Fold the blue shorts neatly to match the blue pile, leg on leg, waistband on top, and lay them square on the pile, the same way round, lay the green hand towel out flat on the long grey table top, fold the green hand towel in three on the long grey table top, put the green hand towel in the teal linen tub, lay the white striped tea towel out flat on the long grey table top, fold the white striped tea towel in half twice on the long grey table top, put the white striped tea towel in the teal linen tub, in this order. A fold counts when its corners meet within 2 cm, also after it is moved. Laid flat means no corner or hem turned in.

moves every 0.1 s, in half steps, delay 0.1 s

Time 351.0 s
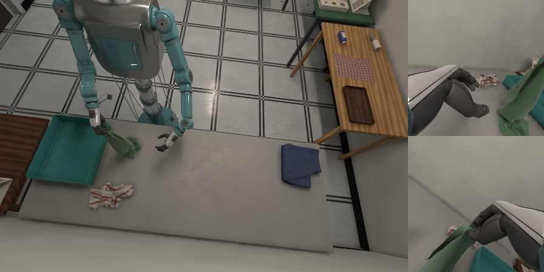C567 R381748360518596477496477403003t515539624i521557625m504557625e341736454 L447786359418557509511500599050t515486625i521421626m504421625e485733444

R498502484 L498500482 B492500500
R499500488 L499500488 B494500500
R499498492 L501500492 B496500499
R499500494
hold
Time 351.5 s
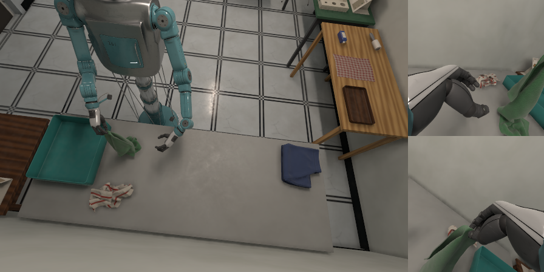C567 R381748360518596477496477403003t515539624i521557625m504557625e342735456 L447786359418557509511500599050t515486625i521421626m504421625e484731442

hold
hold
L500500502500498500500
hold
hold
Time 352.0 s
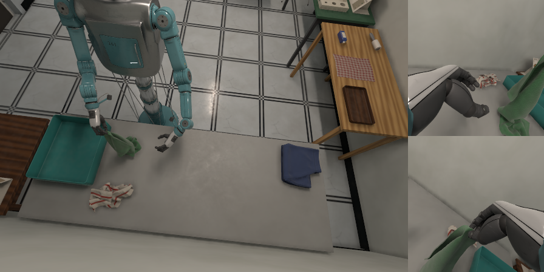C567 R381748360518596477496477403003t515539624i521557625m504557625e342735455 L447786358418557508510500599050t515486625i521421626m504421625e484731442

hold
L500500500
hold
R500498500e500506496 Le505508506
Re501510494 Le509516509
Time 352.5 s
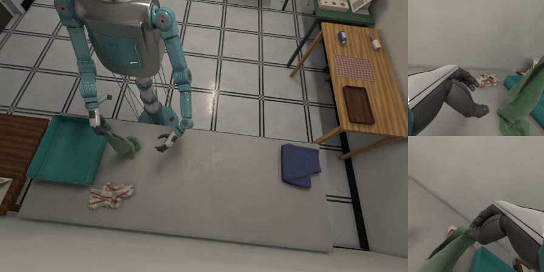C567 R381748360518596477496477403003t515539624i521557625m504557625e342735456 L447786358418557508510500600050t515486625i521421626m504421625e484731443

Re501514494 L500500500e511522511
Re501516492 Le511524511
R500498500e501520490 L500498500e513528513
Re501522488 Le515532513
Re503524486 Le517534512
